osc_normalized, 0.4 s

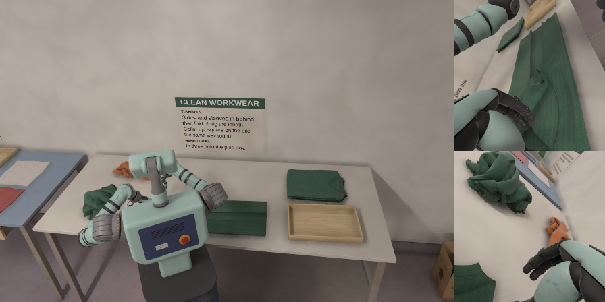R 595 -63 122, 0 0 -100, 82 58 0, 40, tips 13 13 105, 18 65 105, 3 66 105. L 407 44 121, 0 0 -100, -9 100 0, 40, tips 13 -13 104, 18 -66 105, 3 -65 105. Base. Camera -1125 69 1449, 79 -26 -55, -34 -94 -6

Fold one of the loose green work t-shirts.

[0.014, 0.033, -0.130, 0.000, 0.000, 0.000, 0.00, 0.000, 0.000, 0.000, 0.000, 0.000, 0.000, 0.000, 0.000, 0.000, -0.002, 0.025, -0.129, 0.000, 0.001, -0.035, 0.01, 0.000, 0.000, 0.000, 0.000, 0.000, 0.000, 0.000, 0.000, 0.000, 0.000, 0.000, 0.000]
